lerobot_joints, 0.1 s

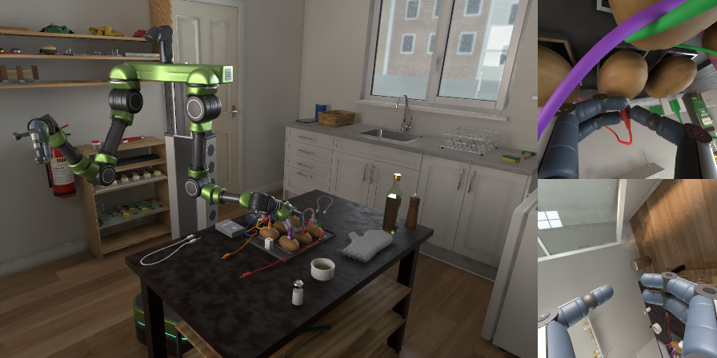R joints -3 28 117 54 -58 155, 672 -32 1223, 56 64 -52, -39 -36 -85, 34, tips 0 -26 129, 12 24 131, -12 25 131. L joints 83 -14 109 118 56 118, 37 692 829, -6 76 -65, -96 14 25, 6, tips 0 12 128, 12 -9 128, -12 -14 130. Torso joints 592. Base. Camera 1423 1115 1549, -87 -37 -32, -40 92 2
{"right_j1.pos": -2.5, "right_j2.pos": 28.2, "right_j3.pos": 116.8, "right_j4.pos": 54.2, "right_j5.pos": -58.3, "right_j6.pos": 154.9, "right_grip.pos": 27, "right_thumb_x.pos": 0.0, "right_thumb_y.pos": -25.8, "right_thumb_z.pos": 129.2, "right_index_x.pos": 11.5, "right_index_y.pos": 24.5, "right_index_z.pos": 130.6, "right_middle_x.pos": -11.5, "right_middle_y.pos": 25.1, "right_middle_z.pos": 130.6, "left_j1.pos": 83.1, "left_j2.pos": -13.5, "left_j3.pos": 109.1, "left_j4.pos": 118.2, "left_j5.pos": 56.4, "left_j6.pos": 118.4, "left_grip.pos": 5, "left_thumb_x.pos": 0.0, "left_thumb_y.pos": 11.8, "left_thumb_z.pos": 127.5, "left_index_x.pos": 11.5, "left_index_y.pos": -8.7, "left_index_z.pos": 128.2, "left_middle_x.pos": -11.5, "left_middle_y.pos": -14.3, "left_middle_z.pos": 130.5, "t1.pos": 592.4, "forward.pos": 0.0, "left.pos": 0.0, "turn_left.pos": 0.0}

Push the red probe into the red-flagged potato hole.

{"right_j1.pos": -2.6, "right_j2.pos": 28.2, "right_j3.pos": 116.8, "right_j4.pos": 54.2, "right_j5.pos": -58.3, "right_j6.pos": 154.9, "right_grip.pos": 27, "right_thumb_x.pos": 0.0, "right_thumb_y.pos": -26.0, "right_thumb_z.pos": 129.2, "right_index_x.pos": 11.5, "right_index_y.pos": 24.0, "right_index_z.pos": 130.3, "right_middle_x.pos": -11.5, "right_middle_y.pos": 25.5, "right_middle_z.pos": 130.9, "left_j1.pos": 83.2, "left_j2.pos": -13.4, "left_j3.pos": 108.9, "left_j4.pos": 118.2, "left_j5.pos": 56.3, "left_j6.pos": 118.5, "left_grip.pos": 19, "left_thumb_x.pos": 0.0, "left_thumb_y.pos": 21.6, "left_thumb_z.pos": 129.9, "left_index_x.pos": 11.5, "left_index_y.pos": -18.8, "left_index_z.pos": 130.5, "left_middle_x.pos": -11.5, "left_middle_y.pos": -18.9, "left_middle_z.pos": 130.5, "t1.pos": 592.6, "forward.pos": 0.0, "left.pos": 0.0, "turn_left.pos": 0.0}
